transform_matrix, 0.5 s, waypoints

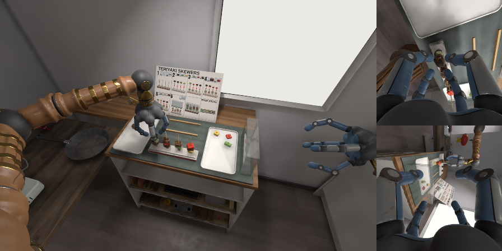R 562 -392 260, 12 94 -33, 73 14 67, 112, tips 0 -66 179, 66 0 179, 0 66 178, -66 0 178. L 666 248 143, 0 0 -100, 94 34 0, 45, tips 0 32 179, 33 0 179, 0 -32 179, -33 0 179. Base. Head 7 45. Camera 118 9 760, 70 9 -71, 12 -99 0
right matrix: -0.672 0.731 0.119 0.562 0.319 0.140 0.937 -0.392 0.668 0.668 -0.327 0.260; gripper: 0.112; thumb: 0.000 -0.066 0.179; index: 0.066 0.000 0.179; middle: 0.000 0.066 0.178; ring: -0.066 0.000 0.178
left matrix: -0.336 0.942 0.002 0.666 0.942 0.336 -0.002 0.248 -0.003 0.001 -1.000 0.143; gripper: 0.045; thumb: 0.000 0.032 0.179; index: 0.033 0.000 0.179; middle: 0.000 -0.032 0.179; ring: -0.033 0.000 0.179
base: 0.000 0.000 0.000
head: 0.121 0.779

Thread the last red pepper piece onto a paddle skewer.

right matrix: -0.672 0.731 0.119 0.561 0.319 0.140 0.937 -0.392 0.668 0.668 -0.327 0.260; thumb: 0.000 -0.065 0.179; index: 0.066 0.000 0.178
left matrix: -0.359 0.933 -0.001 0.681 0.933 0.359 -0.002 0.205 -0.001 -0.002 -1.000 0.199; gripper: 0.044; thumb: 0.000 0.033 0.178
